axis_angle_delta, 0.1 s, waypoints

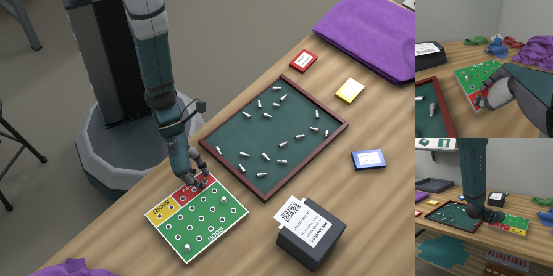R 622 48 39, 34 46 -82, 81 -59 1, 12, tips 15 28 125, 15 66 126, 6 45 69. Camera 1164 -145 1133, -50 19 -84, 38 93 -1

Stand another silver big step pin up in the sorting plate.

position: 0.2 3.1 2.3; rotation: -0.57 0.15 0.81 10.5; gripper: 2.2; thumb: 0.0 -0.7 0.0; index: 0.0 0.7 0.0; middle: 0.0 0.0 0.3
